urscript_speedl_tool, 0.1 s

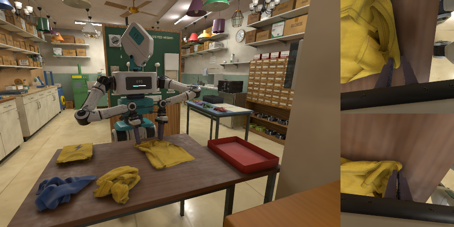R -222 479 1101, 16 99 -7, -50 14 86, 4. L -73 481 1188, -5 98 -19, -49 14 86, 24. Base. Camera 1306, 0 24 97, 100 0 0

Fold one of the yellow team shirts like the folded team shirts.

speedl(in_tool([-0.001, 0.022, -0.014, 0.00, 0.00, 0.00]), a=5) # right
rq_move(186) # right
speedl(in_tool([-0.004, 0.024, -0.007, 0.00, 0.00, 0.00]), a=5) # left
rq_move(186) # left
set_base([0.000, 0.000, 0.00])
